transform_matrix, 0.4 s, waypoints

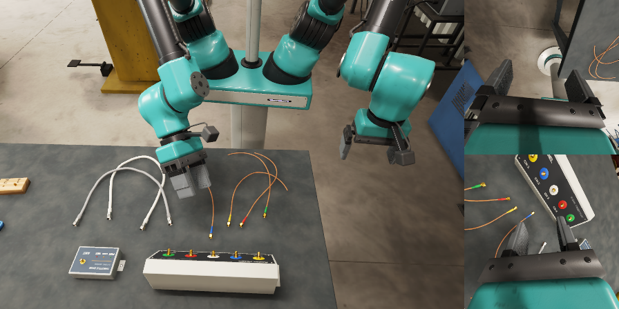R 697 -56 127, 60 42 -68, 80 -36 48, 50. L 566 314 149, 0 0 -100, 0 -100 0, 94. Camera 1048 82 633, -67 -10 -74, -14 99 -1
right matrix: 0.045 0.799 0.600 0.697 0.834 -0.360 0.418 -0.056 0.550 0.482 -0.682 0.127; gripper: 0.050
left matrix: 1.000 0.000 0.000 0.566 0.000 -1.000 0.000 0.314 0.000 0.000 -1.000 0.149; gripper: 0.094

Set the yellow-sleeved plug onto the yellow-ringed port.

right matrix: 0.339 0.614 0.713 0.697 0.613 -0.719 0.328 -0.020 0.714 0.326 -0.620 0.112
